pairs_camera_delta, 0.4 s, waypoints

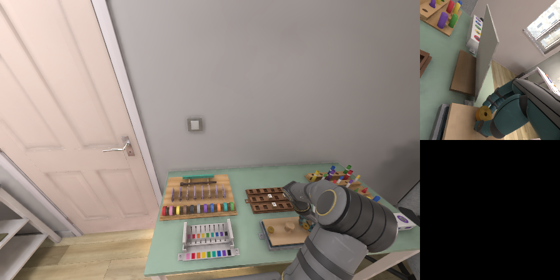R 433 386 627, 0 85 53, 87 26 -42, 23, tips 12 18 105, 18 54 106, 3 53 106. Base. Camera 724, 0 -85 -53

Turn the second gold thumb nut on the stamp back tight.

position x=-1 y=+1 z=+0 rotation rx=-0.2 ry=+46.4 rz=+29.0 grip=-18 thumb thumb_x=+2 thumb_y=+18 thumb_z=-4 index index_x=+0 index_y=-13 index_z=-4 middle middle_x=+0 middle_y=-5 middle_z=-3 | base forward=+0 left=+0 turn_left=+0.0
